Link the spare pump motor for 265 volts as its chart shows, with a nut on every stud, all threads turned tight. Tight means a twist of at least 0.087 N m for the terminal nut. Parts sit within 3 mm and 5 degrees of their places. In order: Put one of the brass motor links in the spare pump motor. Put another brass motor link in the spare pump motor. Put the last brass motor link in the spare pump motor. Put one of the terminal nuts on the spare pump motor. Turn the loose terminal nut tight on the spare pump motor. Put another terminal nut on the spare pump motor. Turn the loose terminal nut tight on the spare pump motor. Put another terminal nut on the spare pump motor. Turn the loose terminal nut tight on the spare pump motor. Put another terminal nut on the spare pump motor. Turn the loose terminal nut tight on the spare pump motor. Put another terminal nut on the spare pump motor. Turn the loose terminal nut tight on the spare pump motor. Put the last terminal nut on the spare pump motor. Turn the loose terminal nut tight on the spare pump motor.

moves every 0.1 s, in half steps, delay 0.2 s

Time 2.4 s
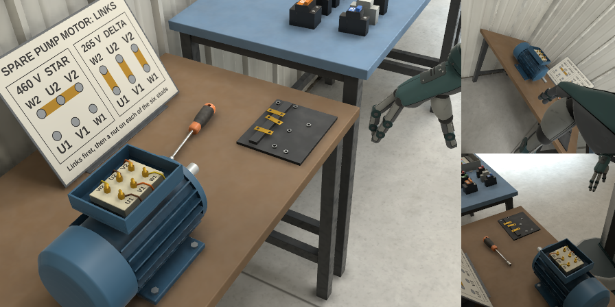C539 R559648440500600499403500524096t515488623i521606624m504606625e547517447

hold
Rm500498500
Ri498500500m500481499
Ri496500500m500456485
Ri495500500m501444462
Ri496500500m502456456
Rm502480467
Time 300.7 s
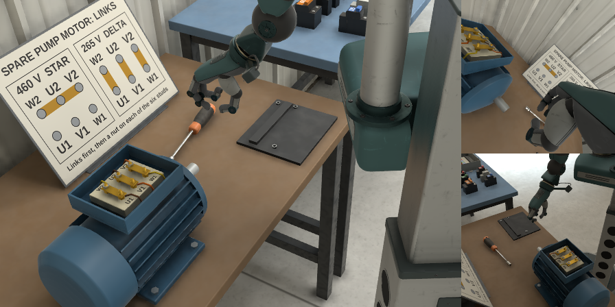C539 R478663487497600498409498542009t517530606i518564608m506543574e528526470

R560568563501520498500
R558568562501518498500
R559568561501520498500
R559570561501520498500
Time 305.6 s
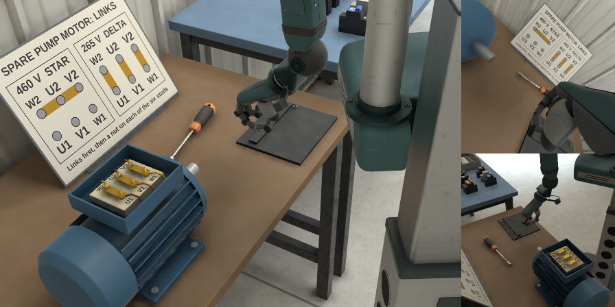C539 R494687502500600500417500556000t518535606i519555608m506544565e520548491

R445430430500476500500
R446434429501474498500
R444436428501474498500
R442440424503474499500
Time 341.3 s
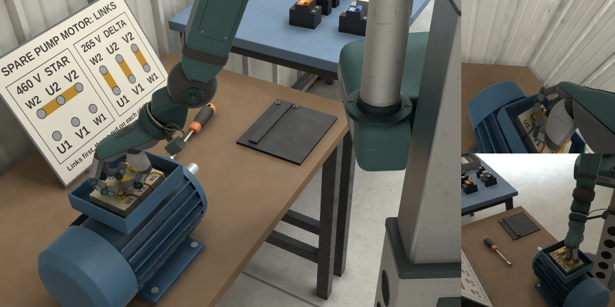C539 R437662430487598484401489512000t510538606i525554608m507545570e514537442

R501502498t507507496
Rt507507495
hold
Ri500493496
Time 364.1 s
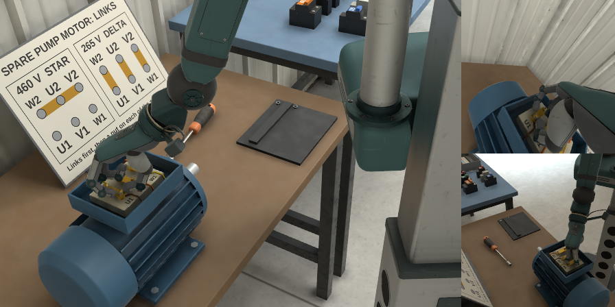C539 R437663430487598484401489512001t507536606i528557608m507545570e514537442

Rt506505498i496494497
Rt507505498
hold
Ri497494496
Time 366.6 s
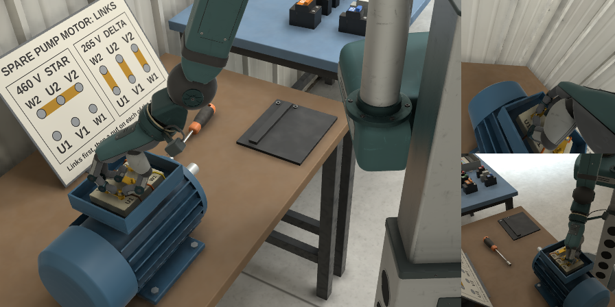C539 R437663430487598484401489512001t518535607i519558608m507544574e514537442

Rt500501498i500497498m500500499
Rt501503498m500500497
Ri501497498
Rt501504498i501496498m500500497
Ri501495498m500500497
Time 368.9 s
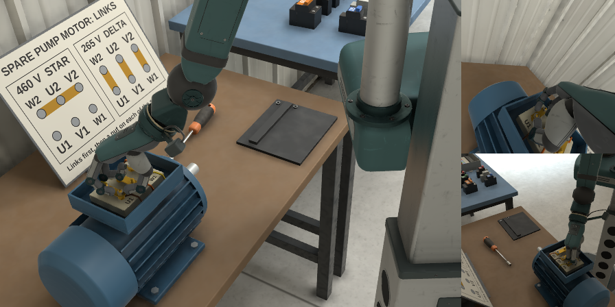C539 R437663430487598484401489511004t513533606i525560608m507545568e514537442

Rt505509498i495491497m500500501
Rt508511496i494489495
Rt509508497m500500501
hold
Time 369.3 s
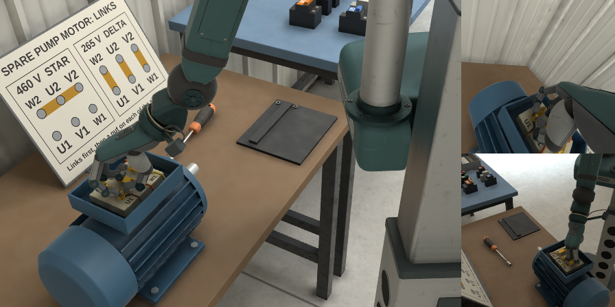C539 R437663430487598484401489512000t510538606i526553607m507545570e514537442

Rm500500501
Rt508507496
Rt508508495
Rt509508495i495493495
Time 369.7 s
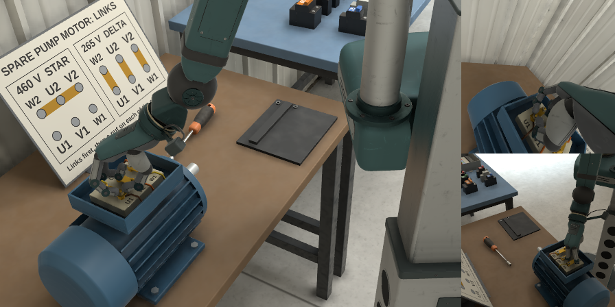C539 R437663430487598484401489512000t512537606i526553608m507545571e514537442

Rt508509495
Rt508510495i495493495
hold
Rt503499499i496502499
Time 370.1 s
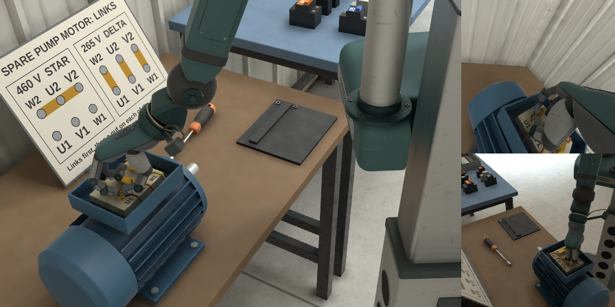C539 R437663430487598484401489512000t516536607i523554608m507545571e514537442

Rt503497499i498505499
hold
Rt498497500i502504500
Rt493499500i506501500
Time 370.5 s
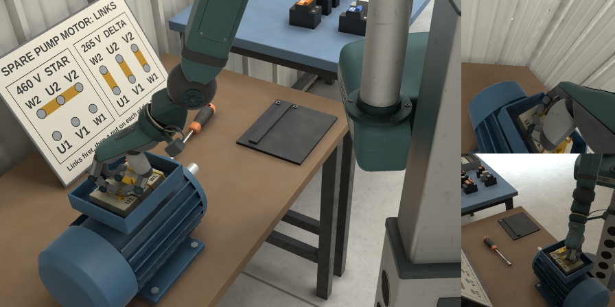C539 R437663430487598484401489511002t520534606i519558608m507545571e514537442

Rt489501500i509498500
Rt489502500i507497500
Rt495504500i503495500
Rt502508499i497492498
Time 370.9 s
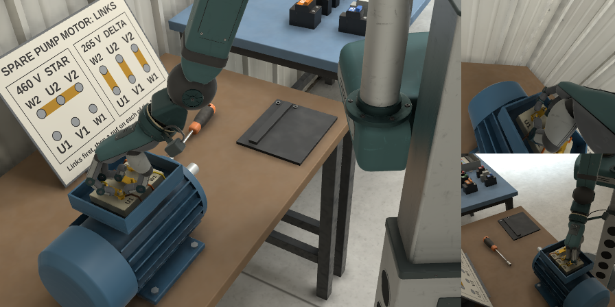C539 R437663430487598484401489512004t512533606i526559608m507545571e514537442

Rt507511497i494489496
Rt509508498
Rt508507497i496492496
Rt508507496
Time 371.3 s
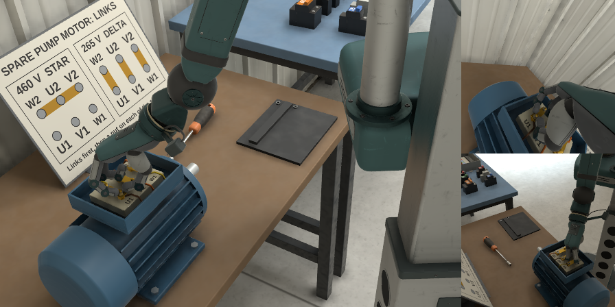C539 R437663430487598484401489512000t509538606i525554608m507545571e514537442

Rt508508495i496492494
Rt508508495
Rt509508495
Ri495493494
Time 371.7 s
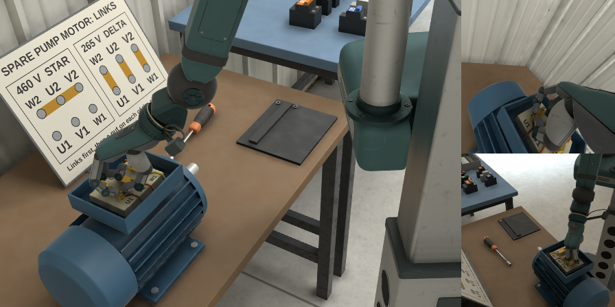C539 R437663430487598484401489512000t511537607i526553608m507545571e514537442

Rt509509494
Rt509510494
Rt505499499i498501499
Rt503498499i499503499
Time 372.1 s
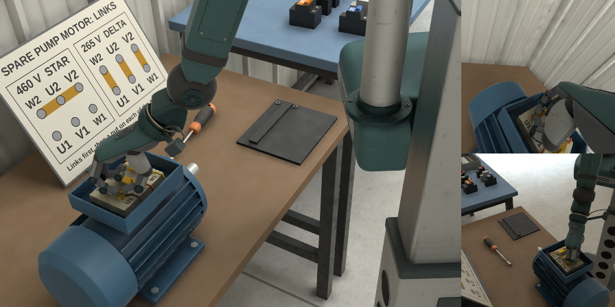C539 R437663430487598484401489511000t516535607i520556609m507545571e514537442

Rt502497499i499505499
Rt499498500i500504500
Rt495499500i504502500
Rt490501500i508498500
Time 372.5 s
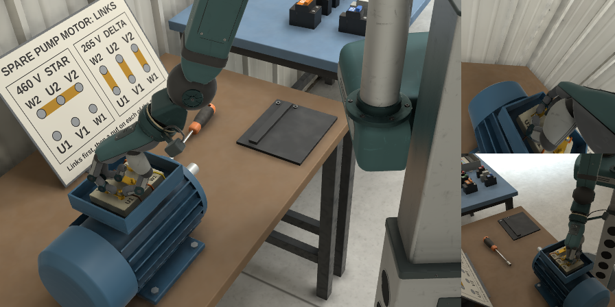C539 R437663430487598484401489511004t519533605i518560608m507545571e514537442

Rt489502500i509496500
Rt493503500i506495500
Rt500506500i500493499
Rt506509498i495490496
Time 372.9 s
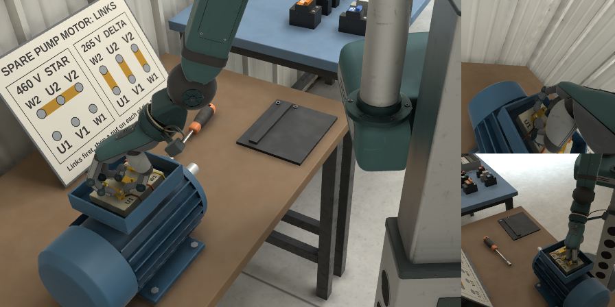C539 R437663430487598484401489512002t509534606i527558608m507545571e514537442

Rt508511497i494489495
Rt508507497i495492496
hold
Rt507507496
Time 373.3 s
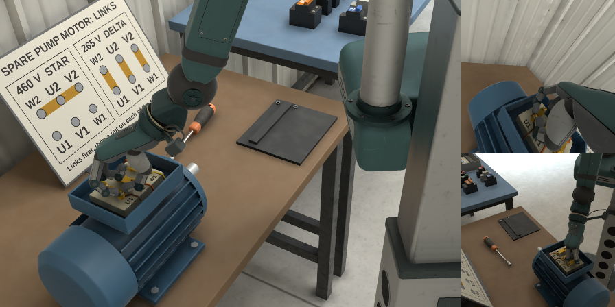C539 R437663430487598484401489512000t510537607i526553608m507545571e514537442

Rt507508495
Ri496492494
hold
Rt506509495
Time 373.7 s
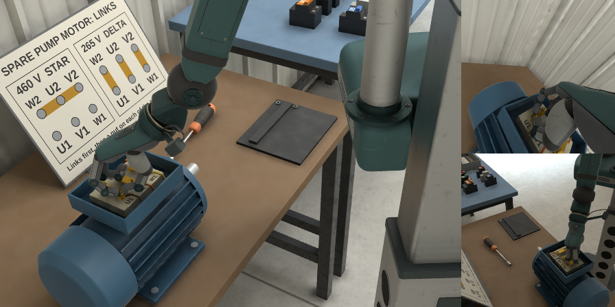C539 R437663430487598484401489511000t514536607i525554609m507545571e514537442

Ri499492494
hold
Rt503507496i500493495
Rt501502498i499500498
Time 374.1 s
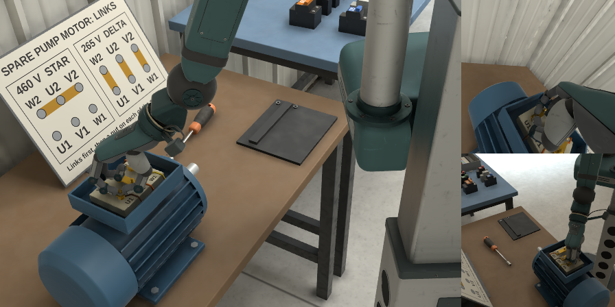C539 R437663430487598484401489511000t516536607i521555609m507545571e514537442

Rt500497499i499505499
hold
Ri500504500
Rt501498500
Ri499501500
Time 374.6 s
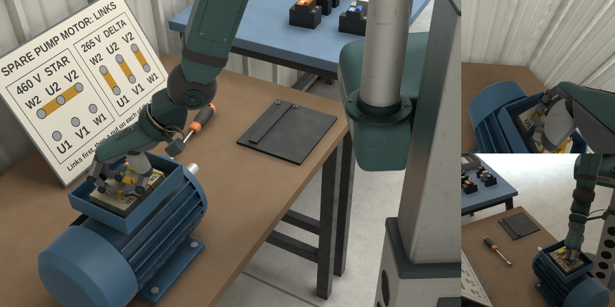C539 R437663430487598484401489511004t516533605i520560608m507545571e514537442

Rt499500500i499500500
Rt500500501i499501500m500499501
Rt500499501i498502500m500499503
Rt501499501
R500496500
R500486500
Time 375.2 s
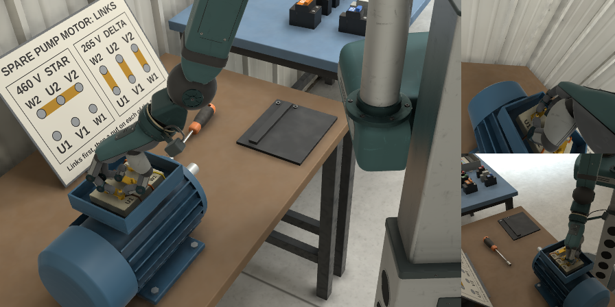C539 R437663430487598484401489512005t517532606i519561608m507544572e514537442

R504472502
R509454509
R518446522500504500500t499490500i499509500
R538456550502508496500t498482505i498520506
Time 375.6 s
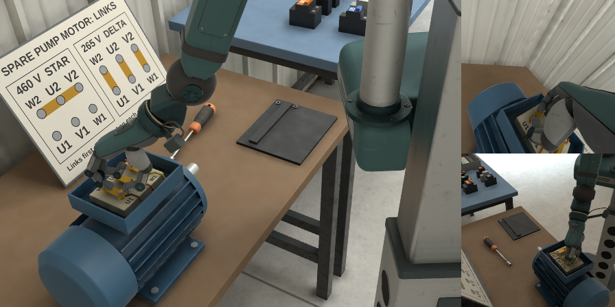C539 R437660430487598484401489512007t517532607i518563608m507544574e516535442

R554474571504510496500t497481510i498522511
R561488579505510494500t497485510
R562496582505512494500t499491506
R561502584505514494500
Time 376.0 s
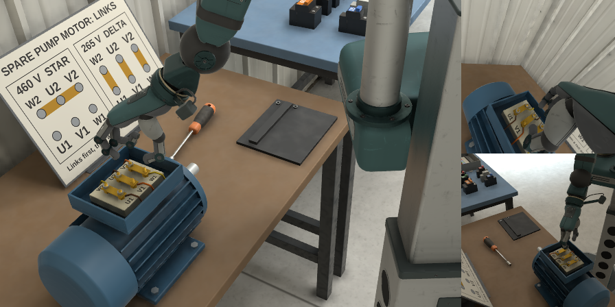C539 R445651440488598486402490516030t516517611i516580614m507544574e524526447

R562506587504516493500t500497502
R562506587504516493500t501499501
R562508587503516495500
R564512587503518495500
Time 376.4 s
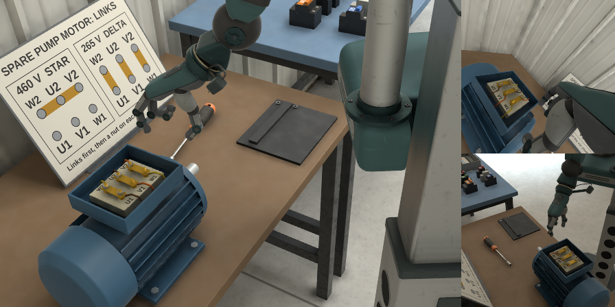C539 R459651458491599490404494526042t515508618i515586619m507544574e530521454

R564518587504518493500
R562522587504518493500
R563526585504520493500
R563528585501522494500
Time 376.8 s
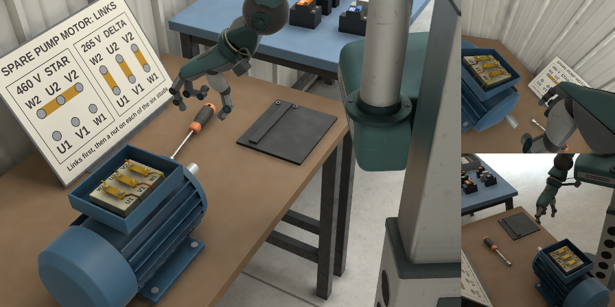C539 R472653475494600494408497539042t515508618i516586619m507544574e534520462

R563532585501522494500
R561534584503520495500
R559538583503520495500
R559542583502520492500
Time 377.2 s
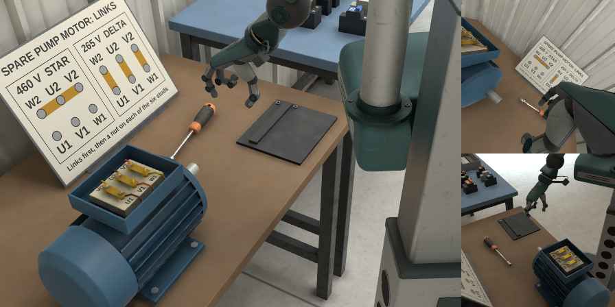C539 R486660493498600495415501553042t515508618i516586619m507544574e535522472

R560544581501520494500
R560546581501520494500
R559548579501520494500
R559548579500522496500
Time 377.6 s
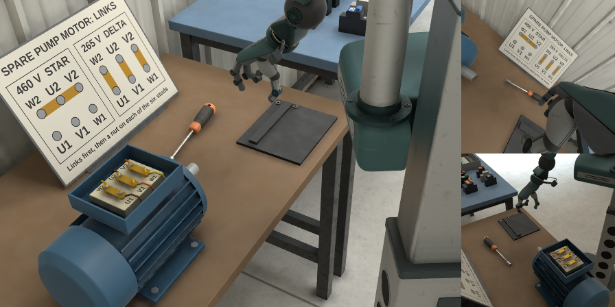C539 R498669510502600495424505565042t515508618i516586619m507544574e535528485

R559546579501524498500
R562546578500524500500
R560548577500524500500
R560548577502524501500
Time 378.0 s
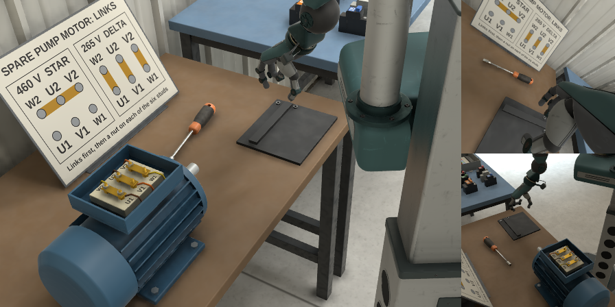C539 R510679526504600494436507577042t515508618i516586619m507544574e538537499

R557550570502520501500
R545556554501514498500
R531558536501510498500
R515550519
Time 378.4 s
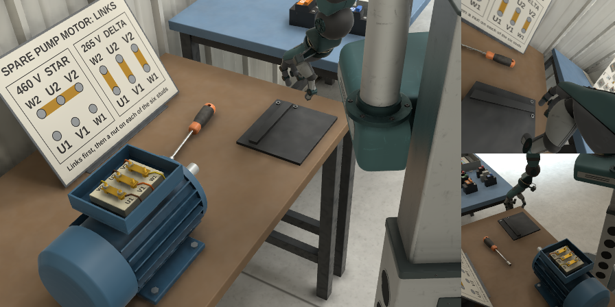C539 R522690542503600494451507587042t515508618i516586619m507544574e544548512

R505534507502502501500
R504516502
hold
hold
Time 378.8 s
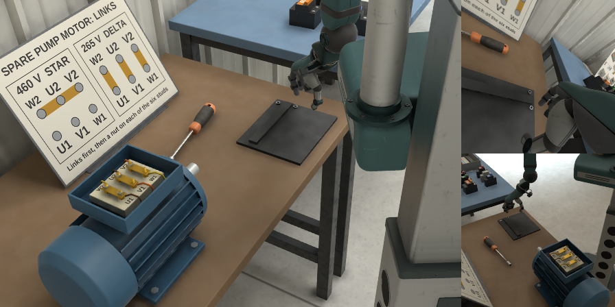C539 R526701547503600494455507589042t515508618i516586619m507544574e545558518

hold
R499508497
R496518494498498499500
R497522496
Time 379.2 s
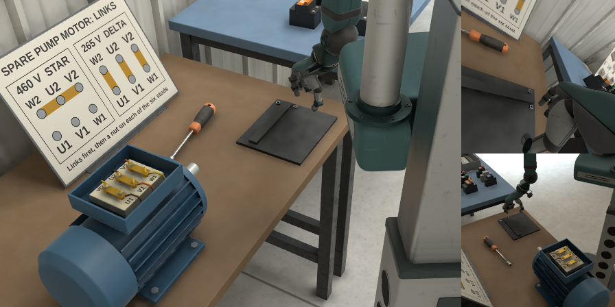C539 R526701547503600494455507589042t515508618i516586619m507544574e545559519

R499522497
R500516500
R500512500
R500508500
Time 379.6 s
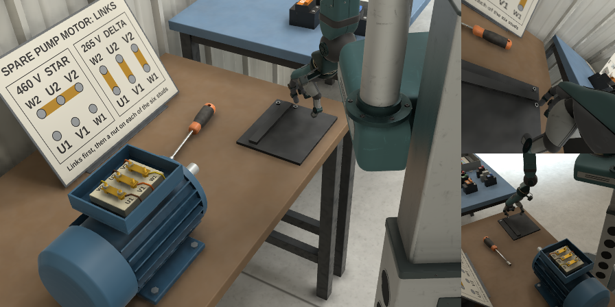C539 R526706546503600493454507589042t515508618i516586619m507544574e544563520

R500504500
hold
hold
R500502500
hold
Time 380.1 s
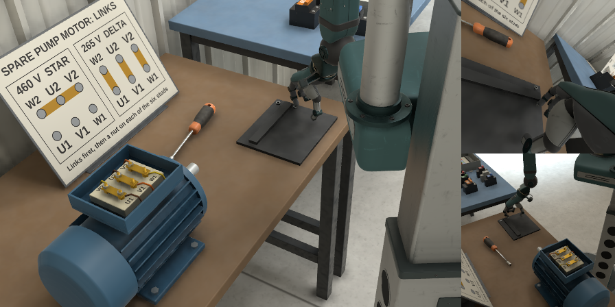C539 R526707546503600493454507589042t515508618i516586619m507544574e544565520

hold
R507502495
R512502488
R513500487500502500500i499500501
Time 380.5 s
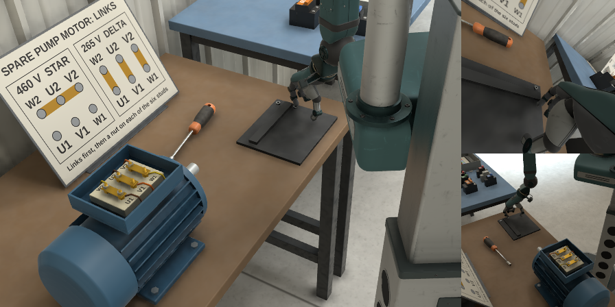C539 R526708546503600494454507589042t515508618i516586619m507544574e544565520

R513500487
R513502487i499500501
R515502487500502500500
R515502487
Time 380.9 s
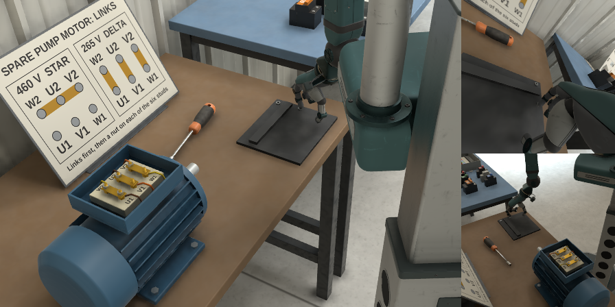C539 R529708543503600494455507589043t515508618i515586620m507544574e544565520

R512500488
R509494491i501500500
R503488499t500502497i501495493
R498488508502502501500t501512488i502488488
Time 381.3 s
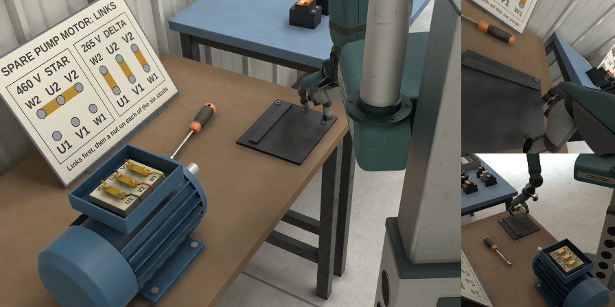C539 R532707540503600494456507590043t516508618i514587620m507544574e545565521

R495492515504502502500i501489489
R492496530505502503500t501510492i501490494
R489500539505502503500t501507497i501492498
R492500534505502503500t501510499
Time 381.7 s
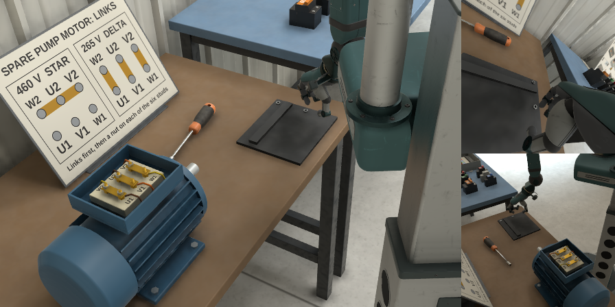C539 R531705543502600496457505590026t516518608i516575609m507544574e546563521

R495500524505500503500i501495500
R498500513504500502500t500504500i500499500
Rt500498499i501494498m499500499
R500498500t500498500i500497500m499500500
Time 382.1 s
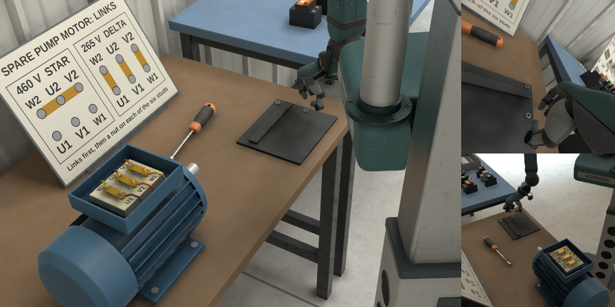C539 R529705550500600500457501590013t517528606i517567608m507544574e547564521

Rt500501500
hold
Rt500506498i501494498m500500499
R497508501t500502499i500498499m500500501
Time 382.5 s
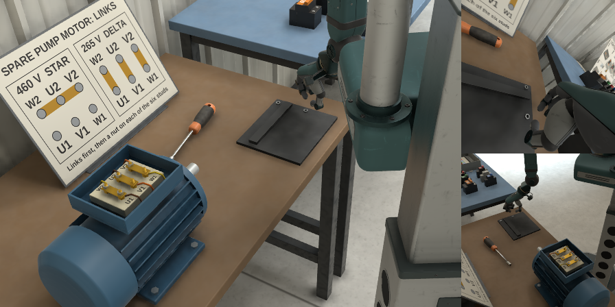C539 R529705550500600500458500591012t517527606i518565608m506544573e547564521

R490520502500498500500t501500500i500501500
R488528501t500499501
R493526501
R496520500
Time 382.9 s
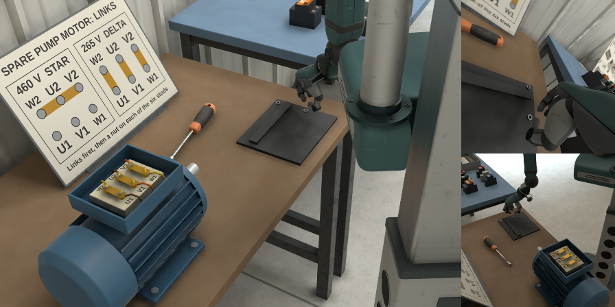C539 R528708550500600500457500590009t518530606i518563607m506544574e546566522

R498512499
R500506500
hold
hold
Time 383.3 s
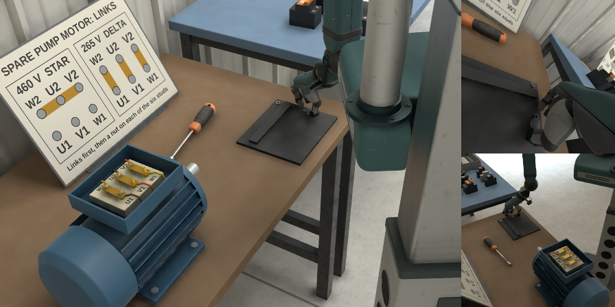C539 R527712550500600500457500590009t517530606i518565607m506544574e545571522

Rt500505500i500495500
hold
hold
Ri500495500
Ri500495500
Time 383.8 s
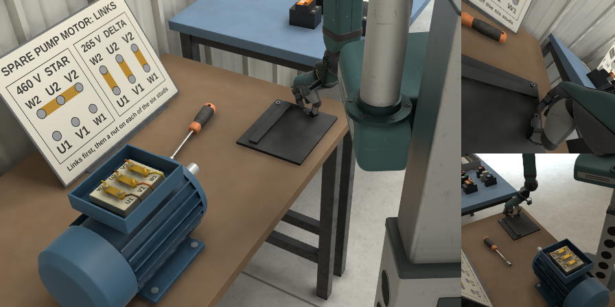C539 R527712550500600500457500590005t517533606i518562608m506544574e545571522

Rt500501500
Rt500502500i500495500
Rt500503500i500495500
Rt500499500i500499500
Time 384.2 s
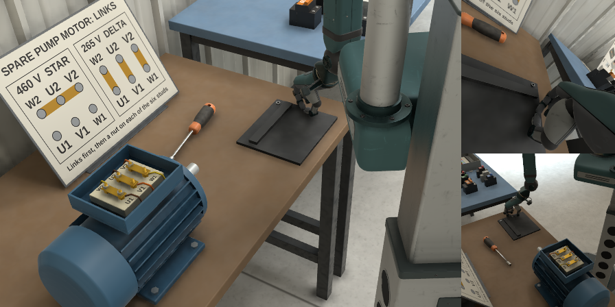C539 R527712550500600500457500590000t517535606i518557608m506544574e545571522

Rt501501498i501498498m500500499
Rt501503497i501497497m500500497
Rt501504498i501496498
Rm500500497
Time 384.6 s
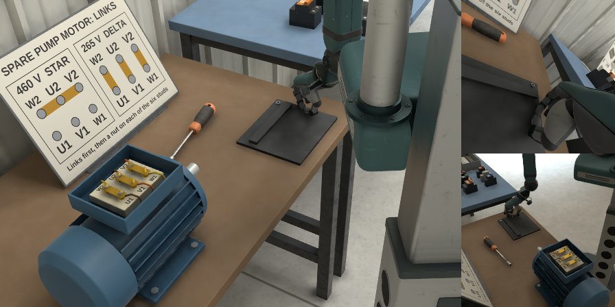C539 R527712550500600500457500590000t517535607i519555608m506544574e545571522

Rm500500497
Rm500500497
R500498500m500500497
R500492500
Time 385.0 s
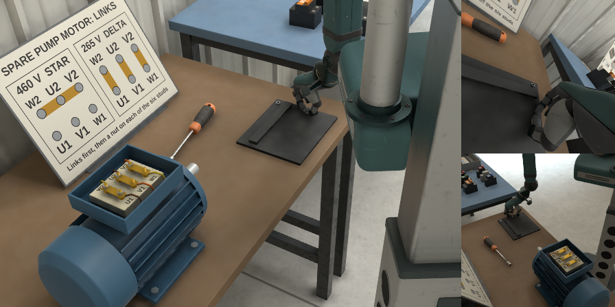C539 R527712550500600500457500590000t518535606i519555608m506544570e545571522

R499482497m500500497
R496466494500498500500
R490450488500496500500
R476440468500490500500m500501498
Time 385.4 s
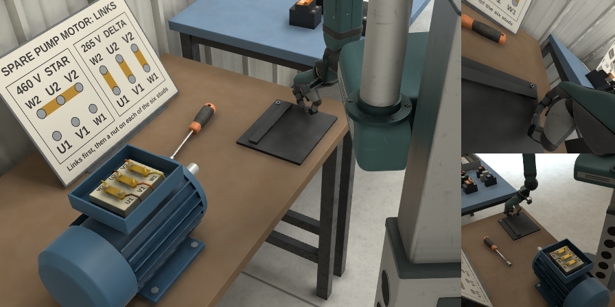C539 R527710550500600500457500590000t518535606i519555608m506544567e545569522

R460436449500486500500
R452438438500482500500
R449442432500480500500
R445442430500478500500
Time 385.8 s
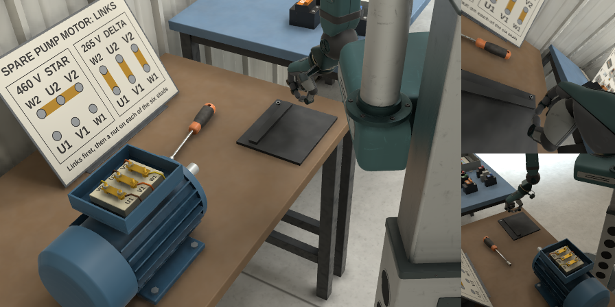C539 R522698544500600500451500587000t518535606i519555608m506545565e542557516

R443442430500478500500
R444442428498478499500
R446442429498478499500
R444442428500476500500
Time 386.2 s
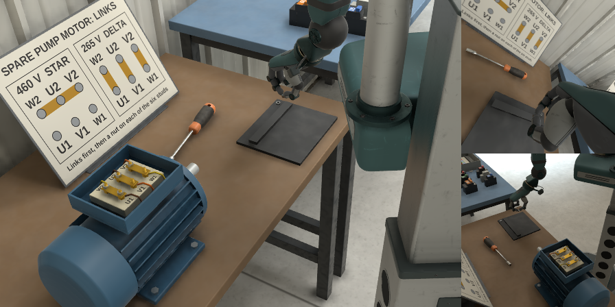C539 R511685529500600501437499578000t518535606i519555608m506545564e536544504

R443442427500476500500
R443444427500476500500
R443448425500474500500
R442450424501472498500
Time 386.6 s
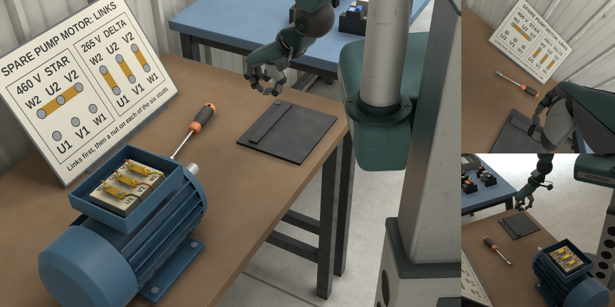C539 R499672514500600501424500565000t518535606i519555608m506545564e534532489

R441452421501472498500
R439458421500472500500
R438462418500472500500
R437466415500472500500
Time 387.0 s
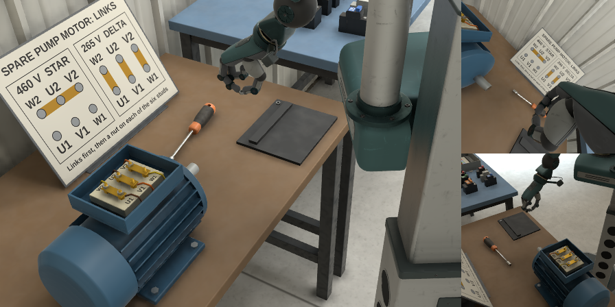C539 R487661498501600502412500548000t518535606i519555608m506545564e535523475

R437470415502472501500
R435478414502472501500
R434482413500472500500
R434490412500474500500
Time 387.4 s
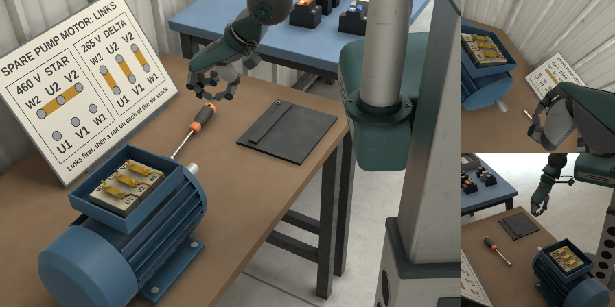C539 R474653481501600503404500529000t518535606i519555608m506545564e535519464

R437494411500476500500
R437498411502476501500
R436500413502476501500
R436502413502478501500
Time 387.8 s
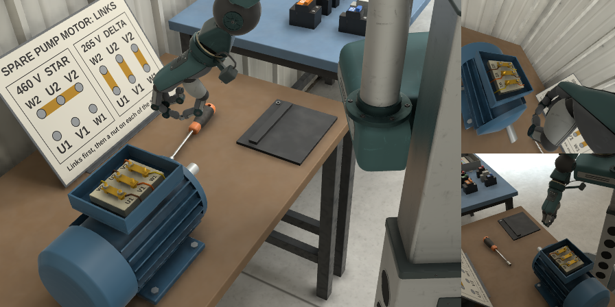C539 R460651463501600505400500509000t518535606i519555608m506545564e531521455

R440504414502480501500
R451516429502484501500
R464530446500488500500
R479534470499494502500
